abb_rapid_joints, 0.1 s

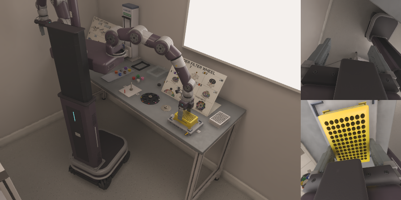R joints 89 76 11 59 0 34 18, 64 -685 67, 0 0 -100, -95 30 0, 85. L joints 72 19 20 107 0 34 -72, 172 527 308, 0 0 -100, 0 -100 0, 94. Torso joints 862. Base. Camera -1068 -958 1014, 73 33 -59, 44 -89 4
T_ROB_R: MoveAbsJ [89.5,75.9,11.5,58.5,0.0,33.7,17.9], vmax, fine, tool0;
T_ROB_R: g_MoveTo 84.6;
T_ROB_L: MoveAbsJ [71.6,19.0,20.3,107.1,0.0,33.8,-71.6], vmax, fine, tool0;
T_ROB_L: g_MoveTo 94.0;
Set_torso [862.1];
Set_base [0.0,0.0,0.0];

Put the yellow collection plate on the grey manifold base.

T_ROB_R: MoveAbsJ [89.4,76.3,11.5,58.2,-0.1,33.5,18.0], vmax, fine, tool0;
T_ROB_R: g_MoveTo 74.6;
Set_base [0.1,0.2,0.0];
